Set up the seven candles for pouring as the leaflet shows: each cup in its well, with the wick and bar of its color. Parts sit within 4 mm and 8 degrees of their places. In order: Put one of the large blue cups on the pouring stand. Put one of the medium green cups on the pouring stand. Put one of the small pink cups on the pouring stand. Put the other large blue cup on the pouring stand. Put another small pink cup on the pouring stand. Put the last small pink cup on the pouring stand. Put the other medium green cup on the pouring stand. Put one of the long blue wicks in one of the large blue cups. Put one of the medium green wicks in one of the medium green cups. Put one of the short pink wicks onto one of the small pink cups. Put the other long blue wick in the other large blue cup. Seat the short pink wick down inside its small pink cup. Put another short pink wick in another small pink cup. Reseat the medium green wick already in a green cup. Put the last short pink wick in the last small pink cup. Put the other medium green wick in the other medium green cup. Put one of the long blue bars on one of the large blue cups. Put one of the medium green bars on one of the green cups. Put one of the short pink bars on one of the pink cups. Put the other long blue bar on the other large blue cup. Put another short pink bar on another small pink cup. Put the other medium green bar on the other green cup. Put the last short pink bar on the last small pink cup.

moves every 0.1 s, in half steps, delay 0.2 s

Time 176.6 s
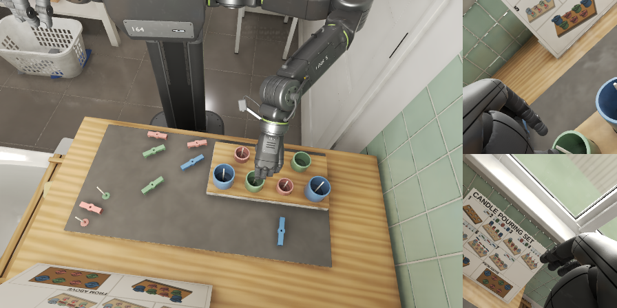C561 R449555331495599490479489403081t513490603i518589604m503590605r489590602l476588586e400534407 L523653321499600494514506599008t513476604i513446605m506463562r492466555l482467550e573596404

L500526500
L500534500
L501532502
L499522503
hold
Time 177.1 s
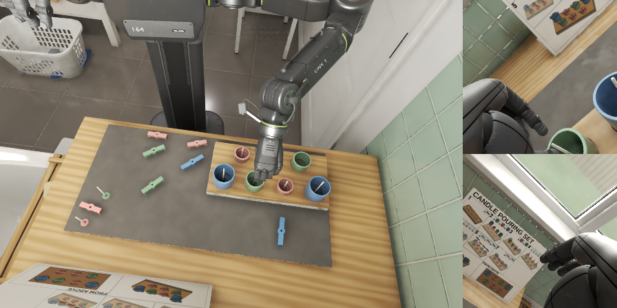C561 R449555331495599490479489403081t513490603i518589604m503590605r489590602l476588586e400534407 L523656320499600494514506599008t513476604i513446605m506463562r492466555l482467550e573597404

hold
hold
hold
Lt500496500i500504500
hold
Li501505500
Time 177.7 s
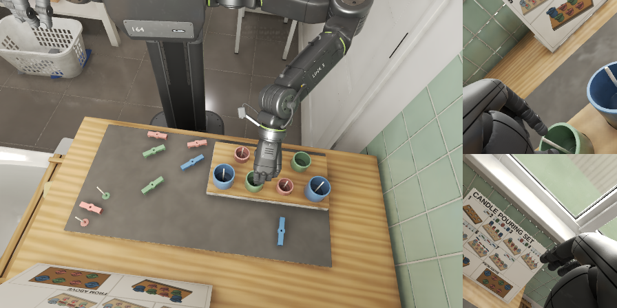C561 R449555331495599490479489403081t513490603i518589604m503590605r489590602l476588586e400534407 L523659320499600494514506599008t513476604i513446605m506463562r492466555l482467550e573598403

Lt500497500i501505500
Lt500497500i501505500
Lt500497500i500505500
Lt499497501i500505500
Lt499497500
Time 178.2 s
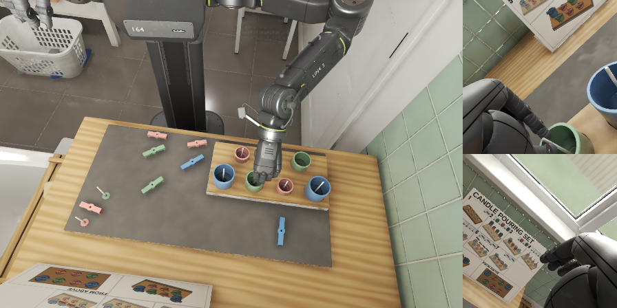C561 R449555331495599490479489403081t513490603i518589604m503590605r489590602l476588586e400534407 L523659320499600494514506599000t513470604i514453606m506463562r492466555l482467550e573598403

Lt500495500
Lt501498499i501503499
Lm500500499r500500499
Ll500500499
Li500502499
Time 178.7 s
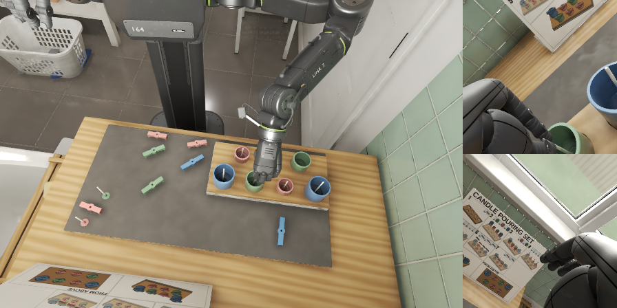C561 R449555331495599490479489403081t513490603i518589604m503590605r489590602l476588586e400534407 L523659320499600494514506599000t512468605i514456606m506463562r492466555l482467550e573598403

Lm500500499
hold
hold
L499482503
L499468503
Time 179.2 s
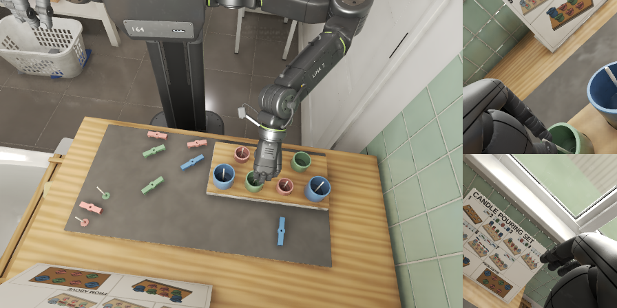C561 R449555331495599490479489403081t513490603i518589604m503590605r489590602l476588586e400534407 L523659320499600494514506599000t513469604i514456605m506463561r492467554l482467549e573598403

L498454501
L499452503
L496450501
L497452503
L497466503
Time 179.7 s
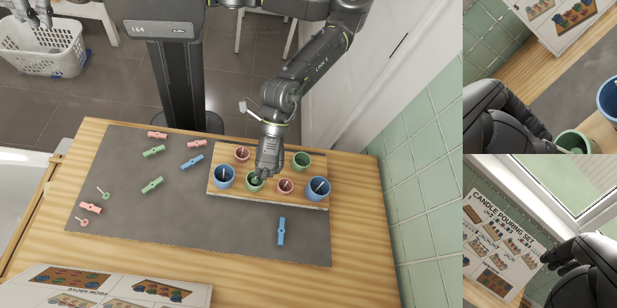C561 R449555331495599490479489403081t513490603i518589604m503590605r489590602l476588586e400534407 L523653320499600493514507599000t513469604i514456605m506463561r492467554l482467549e573597404

hold
hold
L498496501
hold
hold
L496512501e496496493
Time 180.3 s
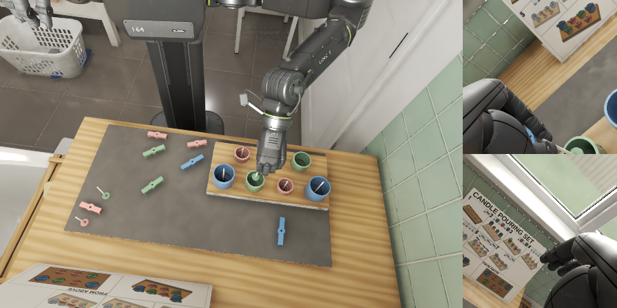C561 R449555331495599490479489403081t513490603i518589604m503590605r489590602l476588586e400534407 L523648320499600494514506599000t513469604i514456605m506463561r492467554l482467549e574595405

L496528499501500497500
L497540499
L497544499
L498542501
L499538503
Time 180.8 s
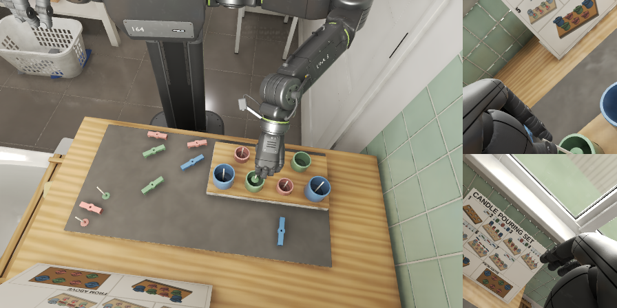C561 R449555331495599490479489403081t513490603i518589604m503590605r489590602l476588586e400534407 L523652320500600494514506599000t513469604i514456605m506463561r492467554l482467549e573595404

L499530503
L497520503
hold
hold
hold
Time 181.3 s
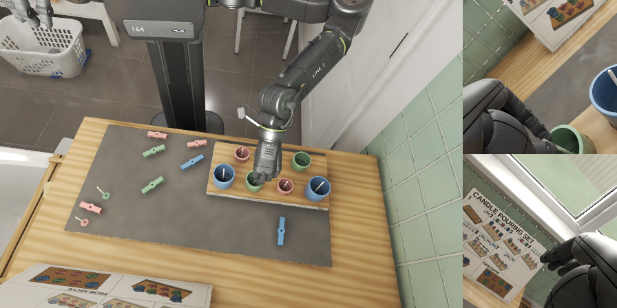C561 R449555331495599490479489403081t513490603i518589604m503590605r489590602l476588586e400534407 L523659320500600494514506599000t513469604i514456605m506463561r492467554l482467549e573597403

hold
L499500503
Lt500499500i500501500
Lt500501500i500499500
L498498501t500502500i500499500
L498496501t500502500i500498500
L498494501t500503500i499497500
Lt500506500i499492500m500500501
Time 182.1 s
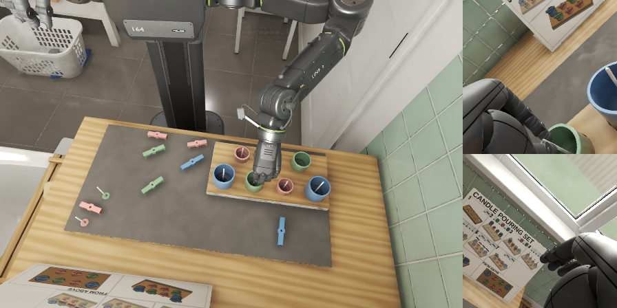C561 R449555331495599490479489403081t513490603i518589604m503590605r489590602l476588586e400534407 L523659320500600494514506599000t513470605i514455605m506463561r492467554l482467549e573598402

L497490503t500505500i499492500r500500501l500500501
L494472502m500500501
L487450500
L462430493m500500501
L431422486500502500500i500499500e468460458
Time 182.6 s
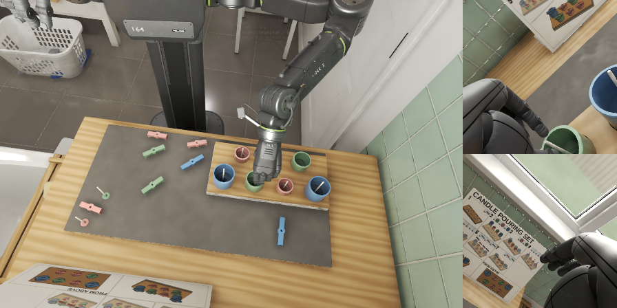C561 R449555331495599490479489403081t513490603i518589604m503590605r489590602l476588586e400534407 L523658320500600494514506599008t512476605i513447605m506463562r492467555l482467549e573597403

L399436477e450454434
L376456472500504500500e435456418
L365480469500506500500e421466409
L360494468
L360504468498508501500
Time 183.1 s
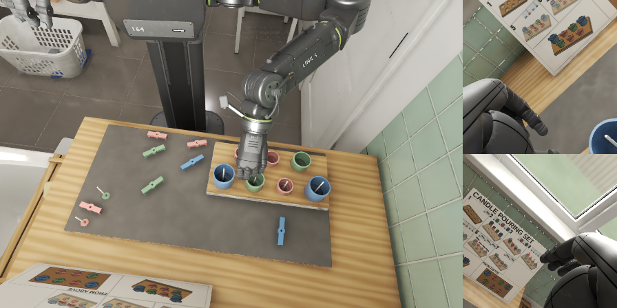C561 R449555331495599490479489403081t513490603i518589604m503590605r489590602l476588586e400534407 L510646316500600495515505599009t512476605i513446605m506463563r492467555l482467550e567590395

L359508471498508501500
L359510471498508501500e396498421
L358512469499508503500e391502427
L358512469499508503500e385506433
L358512469499508503500e383514440
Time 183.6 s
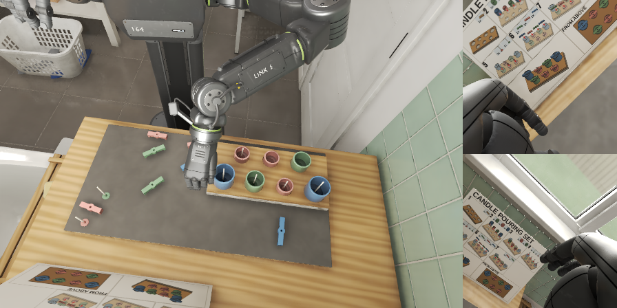C561 R449555331495599490479489403081t513490603i518589604m503590605r489590602l476588586e400534407 L483646310500600495520505598009t512476605i513446605m506463563r492467555l482467550e549588377

L358512469498508501500e379518448
L358512469498508501500e375524455
L358512469496508501500e369524463
L360512468496508501500e368532472
L360512468496508501500e362534482
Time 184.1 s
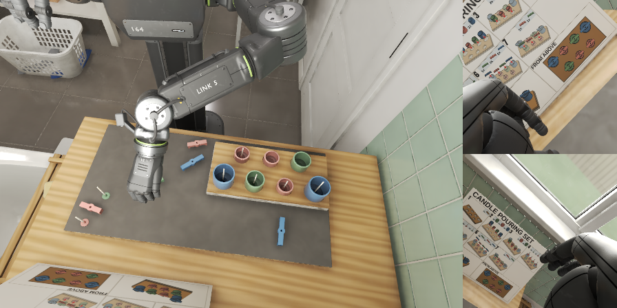C561 R449555331495599490479489403081t513490603i518589604m503590605r489590602l476588586e400534407 L455648303499600495525505597009t512476605i513446605m506463563r492467555l482467550e525589366

L360516468e359552491
L363524469497506503500e355572499
Re503502495 L372534471e355592512
L405548477e382592518
L441556487498502501500e418582519
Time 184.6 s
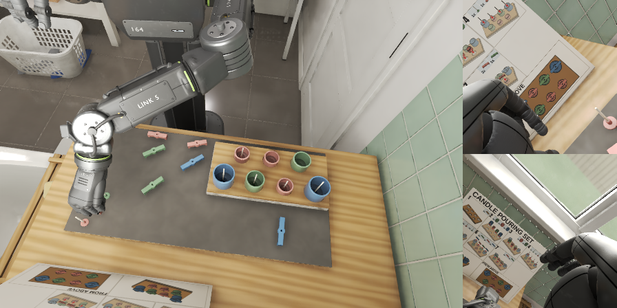C561 R449555331495599490479489403081t513490603i518589604m503590605r489590602l476588586e400534407 L427651296499600495530505595009t512476605i513446605m506463563r492467555l482467550e498597362

L475548495
hold
hold
hold
hold
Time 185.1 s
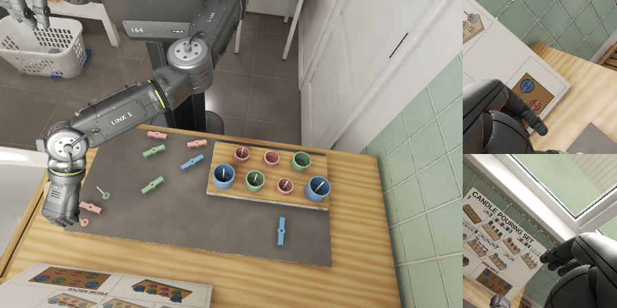C561 R448555331495599490479489403081t513490603i518589604m503590605r489590602l476588586e400535407 L414660293498600495531506595009t513476605i513446605m506463563r492467555l482467550e482611365

hold
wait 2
L505500503
hold
L505500503
hold
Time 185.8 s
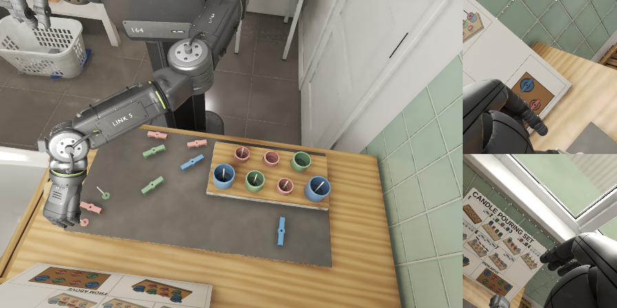C561 R449555331495599490479489403081t513490603i518589604m503590605r489590602l476588586e400535407 L414661293498600494531506595009t513476605i513446605m506463563r492467555l482467550e482611365

hold
hold
L501510504
L502524506
L502532506e495528504
L501530504e494530506
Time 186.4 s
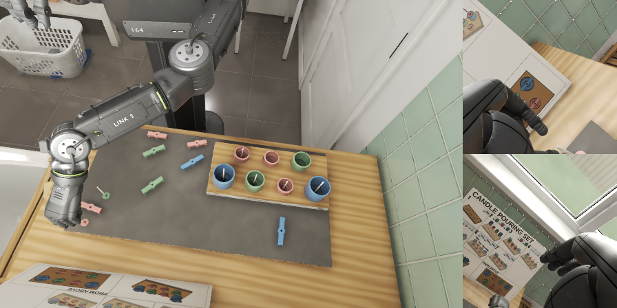C561 R449555331495599490479489403081t513490603i518589604m503590605r489590602l476588586e400535407 L414662293498600494531506595009t513476605i513446605m506463563r492467555l482467550e482611364

L501520504
hold
hold
hold
hold
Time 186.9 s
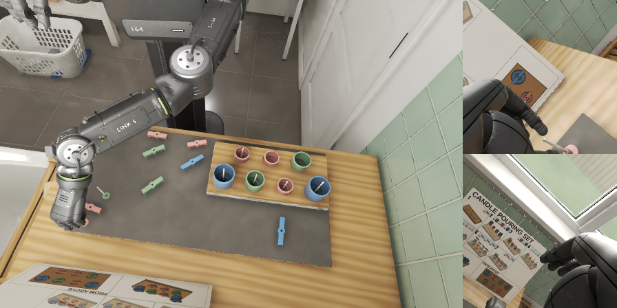C561 R449555331495599490479489403081t513490603i518589604m503590605r489590602l476588586e400534407 L414667293498600494531506595009t513476605i513446605m506463563r492467555l482467550e482616365

Lt500494500i500505500
hold
Li500506500
Lt500495500i501506500
Lt500495500i501506500
Lt500495500i501506500
Lt500495500
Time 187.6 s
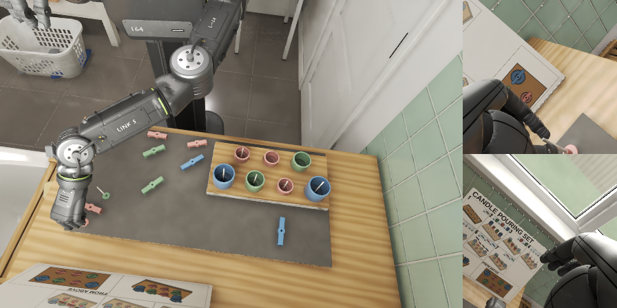C561 R449555331495599490479489403081t513490603i518589604m503590605r489590602l476588586e400534407 L414667293498600494531506595000t513470605i513452606m506463563r492467555l482467550e482616365

Lt500498499m500500499
Li500502499r500500499
Lm500500498l500500499
Lt501497499
hold
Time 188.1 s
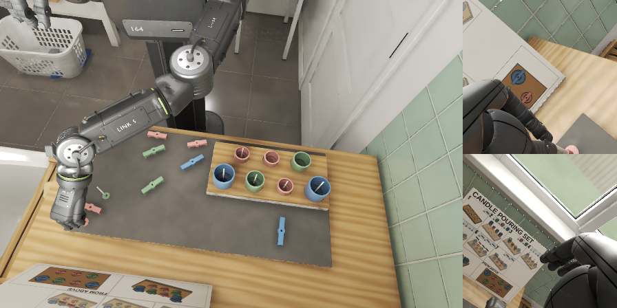C561 R449555331495599490479489403081t513490603i518589604m503590605r489590602l476588586e400534407 L414667293498600494531506595000t512469605i514456606m506463562r492467555l482467550e482616365

L503494503
L508474504
L517448507500498500500
L543430518500496500500
L575424531500494500500
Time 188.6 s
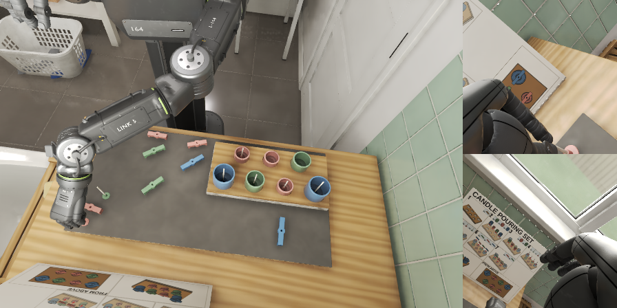C561 R449555331495599490479489403081t513490603i518589604m503590605r489590602l476588586e400534407 L414666293498600494531506595000t512470605i514457605m506463561r492467554l482467549e483615365

L605432543500492500500
L624442547500490500500e645466488
L631456551502490499500e647470500
L634466553502488499500e642474512
L634472555504486499500e637478522
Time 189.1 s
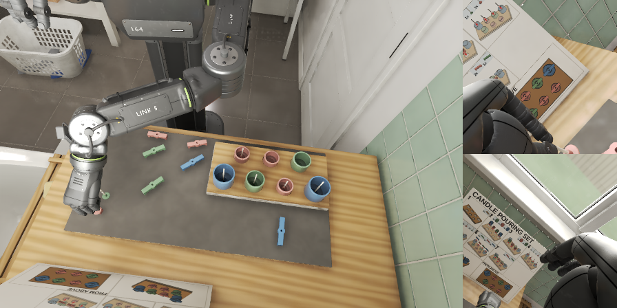C561 R449555331495599490479489403081t513490603i518589604m503590605r489590602l476588586e400534407 L428653299498600493527508596000t512470605i514458605m506463560r492467554l482467549e503609361

L636474554502486499500e632462532
L636476554504484499500e626462540
L636478554504484499500e618450549
L636476554504482499500e612452557
L634476555502482499500e611460566
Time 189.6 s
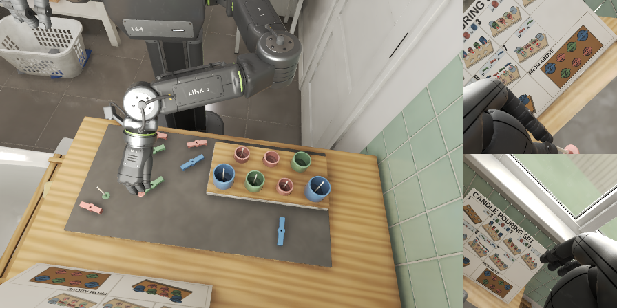C561 R449555331495599490479489403081t513490603i518589604m503590605r489590602l476588586e400534407 L455647308498600492519508598000t512470605i514458605m506463560r492467554l482467549e530602365

L634476555502482499500
L634476555502482499500e603474581
L634478555504484499500e596476587
L634476555504484499500e592482595
L634476555504484499500e588492602
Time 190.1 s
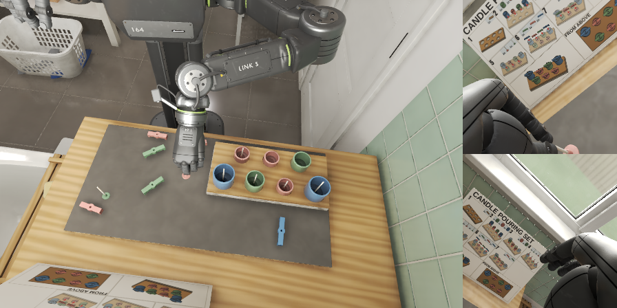C561 R449555331495599490479489403081t513490603i518589604m503590605r489590602l476588586e400535407 L481642318499600492507508599000t512470605i514458605m506463560r492467554l482467549e552595378

L634476553502484499500
L634478553502484499500
L634484553502486499500
L634496553501488497500
L629512552501488497500
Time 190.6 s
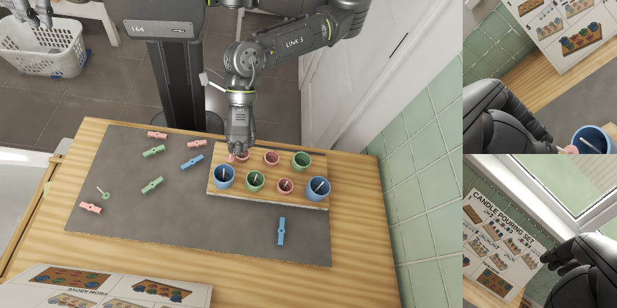C561 R449555331495599490479489403081t513490603i518589604m503590605r489590602l476588586e400534407 L508638328499600493496507600000t512470605i514458605m506463560r492467554l482467549e570594399

L613544547
L589572537502494499500
L556588525502496499500
L529584514
L511558507
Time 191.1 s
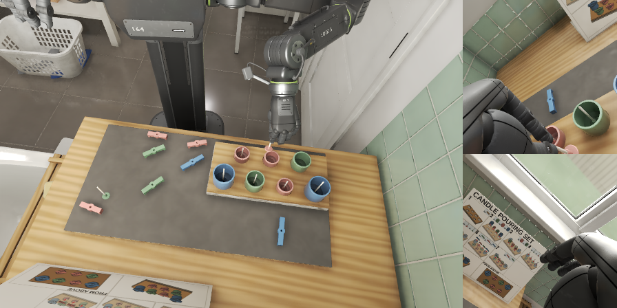C561 R449555331495599490479489403081t513490603i518589604m503590605r489590602l476588586e400534407 L532642337500600493489507599000t512470605i514458605m506463560r492467554l482467549e580602421

L501532504
hold
hold
hold
hold
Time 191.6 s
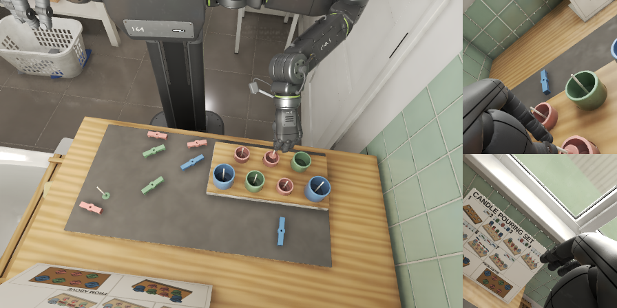C561 R449555331495599490479489403081t513490603i518589604m503590605r489590602l476588586e400534407 L536654339501600494488506599000t512470605i514458605m506463560r492467554l482467549e581605424

hold
hold
L494496502
hold
hold
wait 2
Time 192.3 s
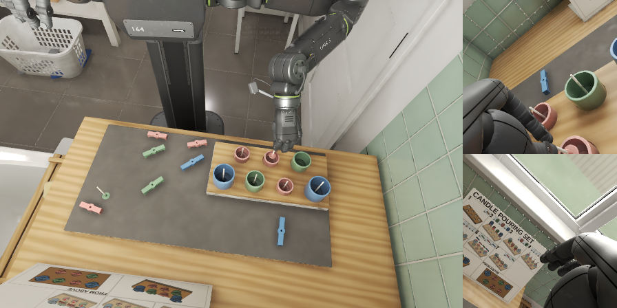C561 R449555331495599490479489403081t513490603i518589604m503590605r489590602l476588586e400534407 L536653339501600494488506599000t512470605i514458605m506463560r492467554l482467549e581605424

L497514497504500499500
L498528492510500497500
L498540492
L499540496
L498534501
L499524503502500499500
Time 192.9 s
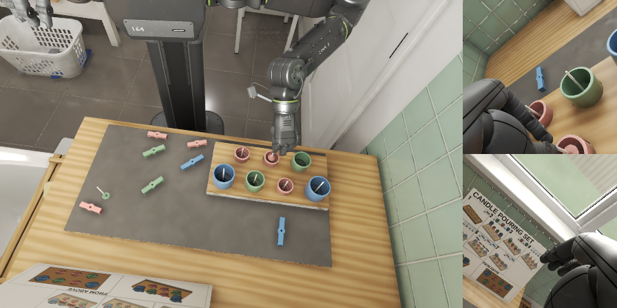C561 R449555331495599490479489403081t513490603i518589604m503590605r489590602l476588586e400534407 L536657338502600497488503599000t512470605i514458605m506463560r492467554l482467549e580605421

hold
hold
hold
hold
hold
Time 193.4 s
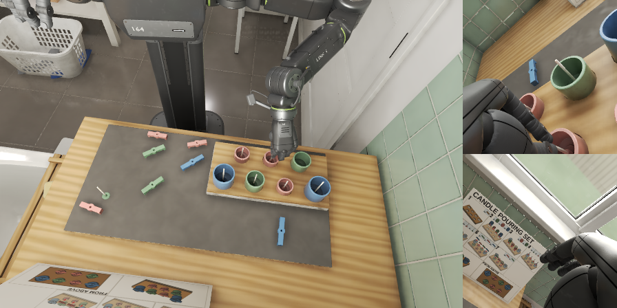C561 R449555331495599490479489403081t513490603i518589604m503590605r489590602l476588586e400534407 L536662338502600499488501599000t512470605i514458605m506463560r492467554l482467549e580606420

L499500503t501497499
Lt500499500
Lt500501500i500499500
Lt500501500i500498501
L499496503t500501500i499497501
Lt500502500i499496501
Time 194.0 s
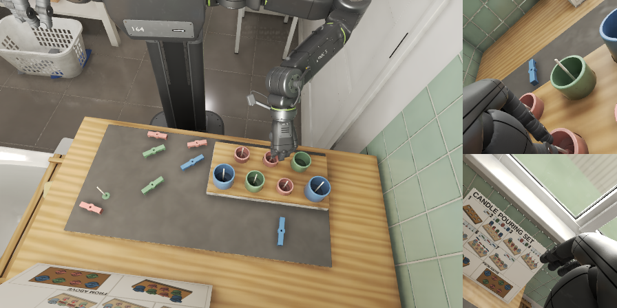C561 R449555331495599490479489403081t513490603i518589604m503590605r489590602l476588586e400534407 L536662338502600499488501599000t512471605i514458605m506463560r492467554l482467549e580606420

L497494503t501505500i499492501
L496490501t501507499i499488500m500500501r500500501l500500501
L492472500t500504499i499490499
L482452497t500501500i499494499m500500502
L453438490498502501500t500499500
